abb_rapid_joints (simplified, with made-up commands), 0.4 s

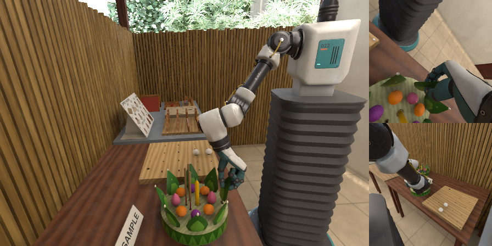R joints 19 31 86 54 -103 -106, 442 -387 92, 24 -21 -95, -25 93 -27, 9, tips 15 34 125, 24 58 126, 7 59 125, -10 42 56, -22 42 51. Torso joints 448. Base. Camera 959 -391 493, -91 -23 -33, -23 97 -4
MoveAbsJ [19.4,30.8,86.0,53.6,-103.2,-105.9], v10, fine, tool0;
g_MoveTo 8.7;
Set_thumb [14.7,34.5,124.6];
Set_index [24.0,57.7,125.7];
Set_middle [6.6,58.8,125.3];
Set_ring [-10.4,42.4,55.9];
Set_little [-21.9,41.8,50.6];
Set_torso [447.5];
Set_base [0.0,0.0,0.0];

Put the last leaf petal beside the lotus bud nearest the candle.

MoveAbsJ [19.0,31.0,86.1,53.7,-102.2,-104.2], v10, fine, tool0;
g_MoveTo 0.0;
Set_thumb [16.5,47.2,120.8];
Set_index [22.6,51.5,123.4];
Set_middle [6.1,53.2,123.0];
Set_ring [-10.7,42.6,55.7];
Set_little [-21.3,41.4,51.4];
